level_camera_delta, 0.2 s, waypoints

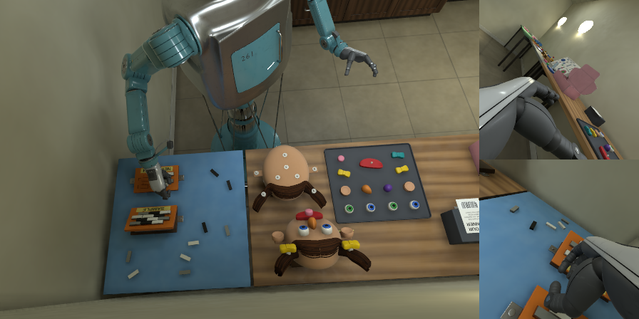R -326 1063 329, 20 98 0, 5 -1 -100, 9, tips 17 29 107, 18 64 108, 6 43 72. L 446 1036 808, 0 0 -100, -100 -2 0, 96, tips 15 12 123, 21 -106 124, 4 -106 125. Base. Camera 1114, -5 92 38, 100 6 0

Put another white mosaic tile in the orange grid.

R531491465499498515500t500500500i500500500m500500501 L500500500 B500500500
